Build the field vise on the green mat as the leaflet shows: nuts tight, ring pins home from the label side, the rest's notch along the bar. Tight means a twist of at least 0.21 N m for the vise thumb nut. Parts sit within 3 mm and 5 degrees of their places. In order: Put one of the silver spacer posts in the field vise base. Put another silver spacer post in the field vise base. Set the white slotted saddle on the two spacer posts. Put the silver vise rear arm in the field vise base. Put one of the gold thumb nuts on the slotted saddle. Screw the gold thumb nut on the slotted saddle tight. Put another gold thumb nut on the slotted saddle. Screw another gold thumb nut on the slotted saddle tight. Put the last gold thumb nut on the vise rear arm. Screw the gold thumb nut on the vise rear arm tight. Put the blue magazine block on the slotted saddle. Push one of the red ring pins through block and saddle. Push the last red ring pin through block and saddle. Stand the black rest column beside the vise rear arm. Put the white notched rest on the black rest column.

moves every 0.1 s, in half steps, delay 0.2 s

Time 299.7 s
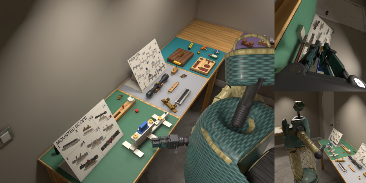C542 R531814481400497492503400499012e666759558

R498500499
R496500500499504497500
R495498502499506497500
R495498502498506499500
R494498503498504499500
R493500505
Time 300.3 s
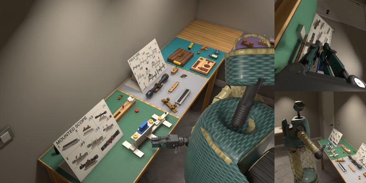C542 R530814481400498494502400500012e666760558

R490500506500502500500
R490500506
R492500507
R492500507
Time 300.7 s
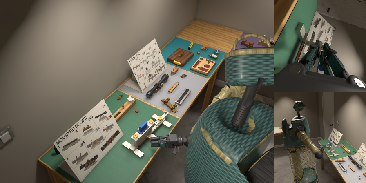C542 R528814482400499496501400501012e665760558

R488500509
R488500509
R492500507
R493500505
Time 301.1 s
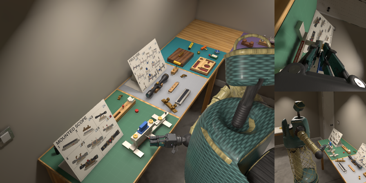C542 R527814484400498496502400500012e664760558

R492500507
R491502509
R492502507
R492502507
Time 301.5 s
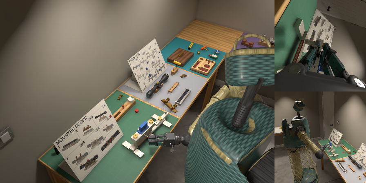C542 R525814485400498496502400501012e663760558

R492502507
R491502509
R491502509
R491502509
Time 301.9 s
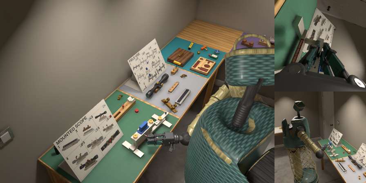C542 R523814487400498496502400500012e661759559

R491502509
R491502509
R490502510
R490502510
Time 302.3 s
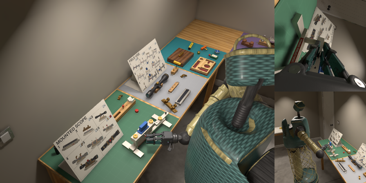C542 R522814488400498496502400500012e661759559

R490502510
R489502512
R490502510
hold
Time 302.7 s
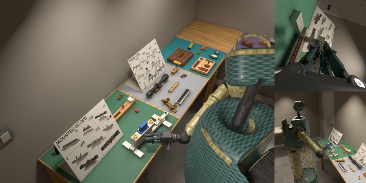C542 R520814489400498496502400500012e659759559

R500500500500500500500
R499502502
hold
hold
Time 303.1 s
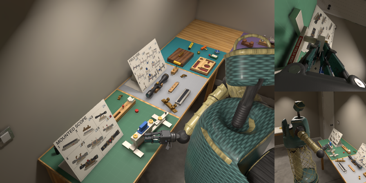C542 R519814490400498496502400500012e659758560

hold
hold
R500500500
hold
R500500500500500500500
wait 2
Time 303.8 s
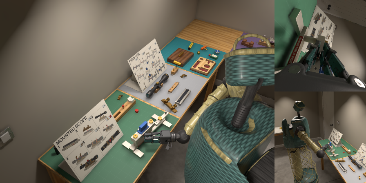C542 R519814490400498496502400500012e659758560

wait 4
R500500500500500500517
R502502501
R502502501499502497500
hold
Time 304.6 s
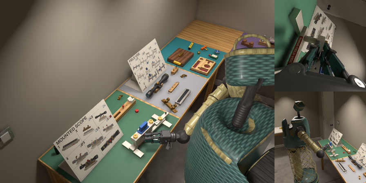C542 R519814490400498495502400500020e659758560

R498500499500500500500
R500500500
R510500494
R530498482
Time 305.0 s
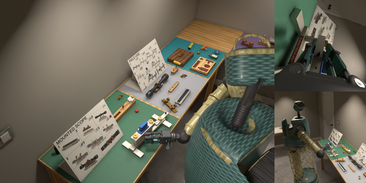C542 R519814490400499496501400500029e659758560

R552494480500502500505
R570486488499506497500
R574474515496512495500
R561460551494516494500
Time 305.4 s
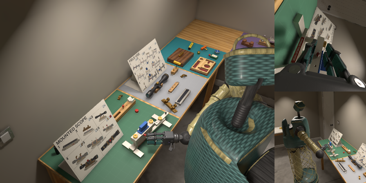C542 R527814487400499497501400500034e668757558

R547452577492518494500
R537450588490518493500
R526452591487514491500
R508452595481508490500e567432489
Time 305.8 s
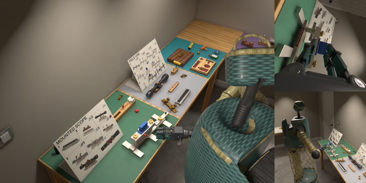C542 R540805499401504509496400506034e686745557

R487456595474500489500e549438490
R466464593470490488500e528442499
R452472590467484485500e509452505
R442478587467480480500
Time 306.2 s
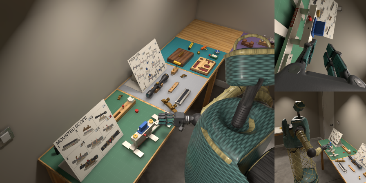C542 R541796517402512512490402519034e695734555

R447484574472480480500
R463494548481486485500
R476500528488490489500
R480500521491492491500
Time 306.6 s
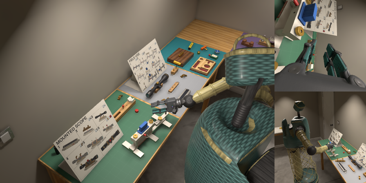C542 R530791535403525494475411539034e695727557

R480500521494492490500
R480502521494492490500
R479502523491492491500
R470502530487490486500
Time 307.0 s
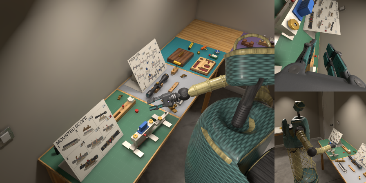C542 R525791541407532484464418544034e693736556

R448506547481484476500
R426510562476478464500e393510538
R413514565474476456500e363500544
R413516565475482453500e348488541
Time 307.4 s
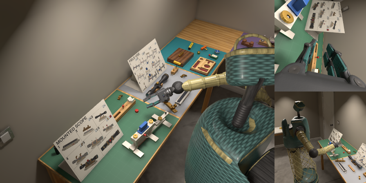C542 R518791548412540473452426548034e686740558

R415518561476488451500e336478535
R416520559477494449500
R417522558480498448500
R422524551484502450500
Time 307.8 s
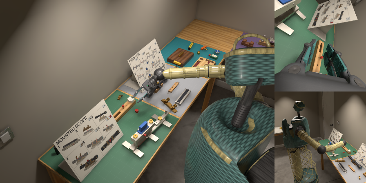C542 R500795562434557452425457551034e655740566

R437522541488504459500
R457520529494504469500
R478520515496504482500
R492520507500502491500
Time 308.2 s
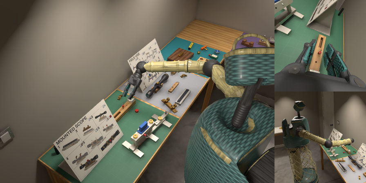C542 R483799573456568442416492554034e621735567

R498518504502502496500
R499510502
hold
R501502498
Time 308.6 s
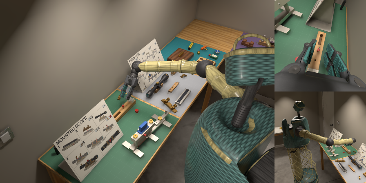C542 R480803575461571441417501555034e612735565

hold
hold
hold
hold
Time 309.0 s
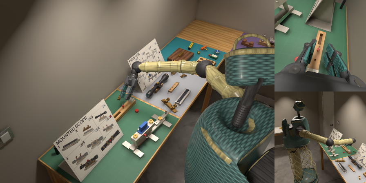C542 R480804575461571441417500556034e612735565

R492520489
R485542481
R482552474
R482546474
R485532478
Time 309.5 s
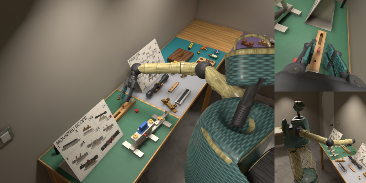C542 R479808573461571441417501556034e610737564

R489522483
R493514487
R496508491
R496502495
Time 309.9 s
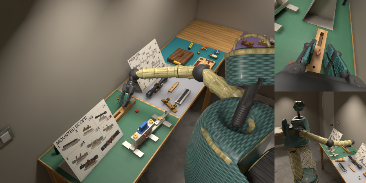C542 R476816569461571441417501556034e607741563

hold
hold
R501500498
hold
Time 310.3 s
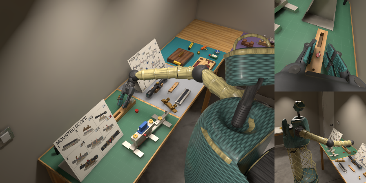C542 R475817568461571441417500556034e607742562

hold
hold
R498500499500500500465
hold
hold
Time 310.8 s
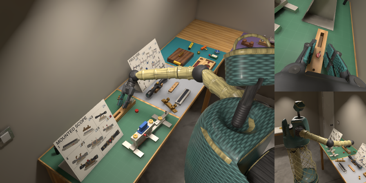C542 R475817568461571441417500556034e607742562

hold
hold
hold
R500486500
R500462500
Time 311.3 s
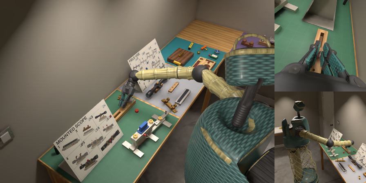C542 R475817568461571441417501556012e607742562

R503436499503500504500
R512414495502498508500
R535414489506496519500
R564430478512492536500e629492522
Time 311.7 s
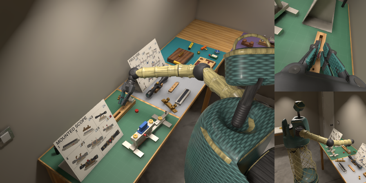C542 R475810568460571442417499556012e609738564

R587450469517492548500e663518513
R598462466518494551500
R600474463520500552500
R598482457522508553500
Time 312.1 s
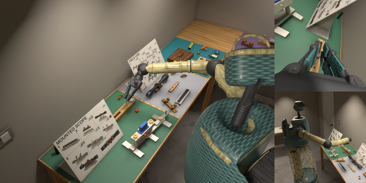C542 R487795563447566447418475551012e634735568

R598486453524516549500
R598490453526524545500
R579496458521524536500
R550498470513516523500
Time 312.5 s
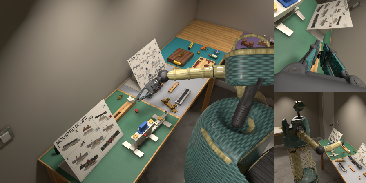C542 R508790555423550461436439547012e671739563

R524502481508508511500
R517506486507506508500
R519504485507508508500
R523500487507508508500
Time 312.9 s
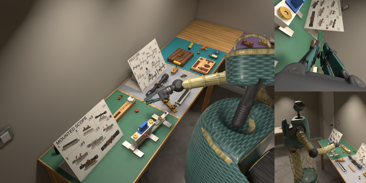C542 R521790549410538478456423546012e691739556

R521498486506508506500
R516502483506508506500
R516500483507508508500
R518500483507506508500
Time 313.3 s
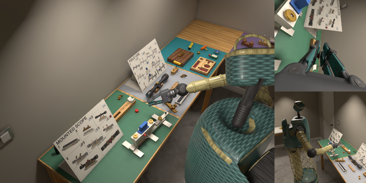C542 R526790546407534486464418545012e694732556

R521500482506506506500
R521504482509508505500
R520506484509510505500
R518504483508510506500
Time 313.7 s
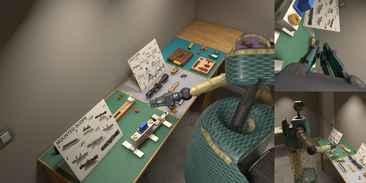C542 R530790542405529493470414542012e694722558

R519504481508508506500
R521504482509508505500
R522504480509510505500
R538514459516514509500
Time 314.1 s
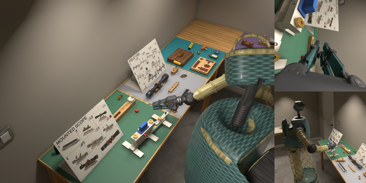C542 R534792539403526500476411539012e695720558

R555528436526520511500
R559536420529516513500
R551540414529506513500
R534542407528486515500
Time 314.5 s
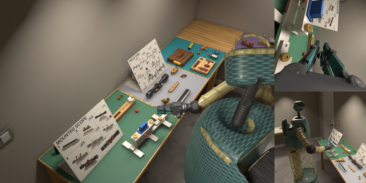C542 R543795531403520514485406529012e697722556

R520544399526470519500
R504544395523464517500
R488542396517466514500
R470536400511476508500
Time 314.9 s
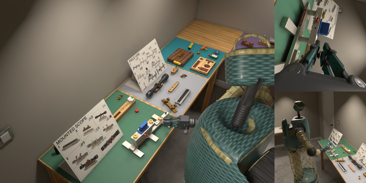C542 R551806509400504507496400506012e691735557

R458530409505488503500
R455522432
R458516459
R468508487
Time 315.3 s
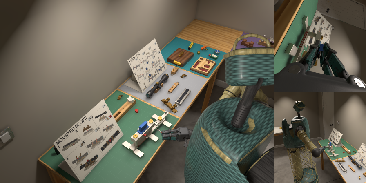C542 R544813489400499493501400499012e674747560

R477502506
R485500510
R489500508
hold
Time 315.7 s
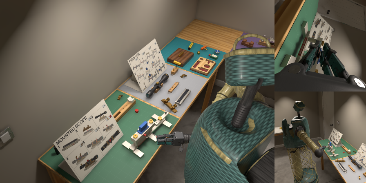C542 R538814487400499493501400498012e669749561

hold
R499498502
hold
hold
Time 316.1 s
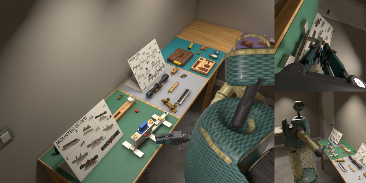C542 R537814488400499493501400498012e668749561

hold
hold
hold
R498500499
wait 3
R499500502
R496500503502502501500
R493500505
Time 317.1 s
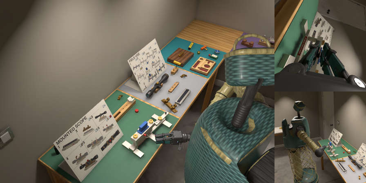C542 R537814488400499493501400499012e667749561

R491502504
R490502506500502500500
R492500507
R493500505
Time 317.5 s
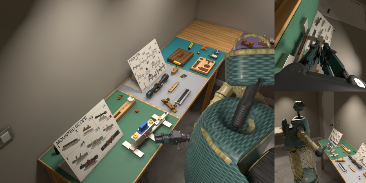C542 R535814489400499494501400498012e666749562

R493500505
R490500506
R490500506
R490500506
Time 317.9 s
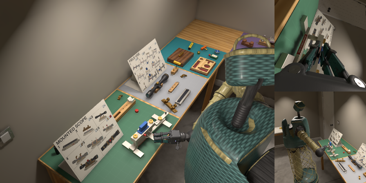C542 R534814490400499494502400498012e666749562

R492500507
R492500507
R493500505
R493500505
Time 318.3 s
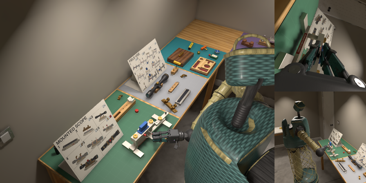C542 R532814492400499494502400498012e664749562

R490502506
R490502506
R492502507
R492500507
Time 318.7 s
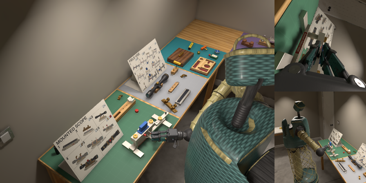C542 R530814493400498494502400497012e663749562

R492502507498500499500
R491502509
R491502509
R489502508
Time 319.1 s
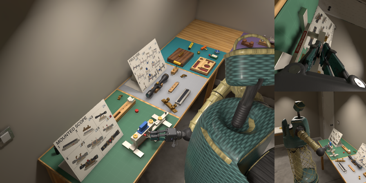C542 R528814495400498494502400498012e662748563

R489502508
R491502509
R492502507
R492502507
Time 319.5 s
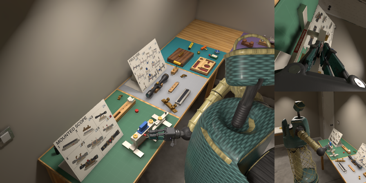C542 R526814497400498494502400498012e661748563

R489502508
R492502507
hold
R500502500
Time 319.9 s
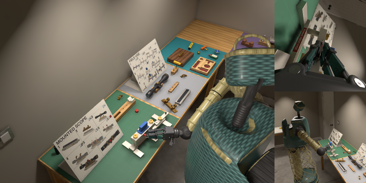C542 R525814498400498494502400498012e660747563

hold
hold
hold
hold
hold
